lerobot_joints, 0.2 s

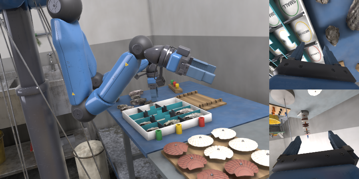R joints 32 -6 142 1 -72 0, 459 -453 327, 77 -47 -43, 52 85 0, 94. L joints -4 6 104 0 -110 -20, 463 186 75, 0 0 -100, 41 91 0, 64. Torso joints 697. Base. Camera 104 -1099 501, 18 95 -26, 97 -22 -13
{"right_j1.pos": 32.3, "right_j2.pos": -5.8, "right_j3.pos": 142.5, "right_j4.pos": 0.7, "right_j5.pos": -71.9, "right_j6.pos": -0.4, "right_grip.pos": 100, "left_j1.pos": -4.3, "left_j2.pos": 5.8, "left_j3.pos": 104.4, "left_j4.pos": 0.2, "left_j5.pos": -110.4, "left_j6.pos": -19.9, "left_grip.pos": 68, "t1.pos": 697.1, "forward.pos": 0.0, "left.pos": 0.0, "turn_left.pos": 0.0}

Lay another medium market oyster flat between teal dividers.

{"right_j1.pos": 32.3, "right_j2.pos": -5.8, "right_j3.pos": 142.5, "right_j4.pos": 0.7, "right_j5.pos": -71.9, "right_j6.pos": -0.4, "right_grip.pos": 100, "left_j1.pos": 2.1, "left_j2.pos": 6.0, "left_j3.pos": 103.4, "left_j4.pos": -0.3, "left_j5.pos": -109.4, "left_j6.pos": -6.5, "left_grip.pos": 68, "t1.pos": 697.1, "forward.pos": -0.1, "left.pos": 0.0, "turn_left.pos": 0.0}
